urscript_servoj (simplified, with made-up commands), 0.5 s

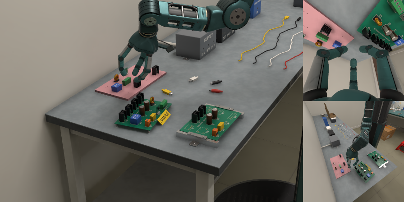R joints -30 15 89 -36 -103 -59, 494 157 99, 35 15 -92, 2 98 17, 37, tips 0 -27 153, 23 13 153, -23 13 152. Torso joints 780. Base. Camera -13 1522 763, 27 -84 -47, -96 -29 -4
servoj([-0.5192, 0.2652, 1.5504, -0.6313, -1.8043, -1.0283])
rq_move(191)
set_thumb([0.000, -0.027, 0.153])
set_index([0.023, 0.013, 0.153])
set_middle([-0.023, 0.013, 0.152])
set_torso([0.780])
set_base([0.000, 0.000, 0.0000])

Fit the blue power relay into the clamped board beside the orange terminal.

servoj([-0.3625, 0.4639, 1.2070, -0.6114, -1.2801, -2.0385])
rq_move(192)
set_thumb([0.000, -0.026, 0.153])
set_middle([-0.023, 0.014, 0.153])
set_base([0.000, 0.000, -0.0002])
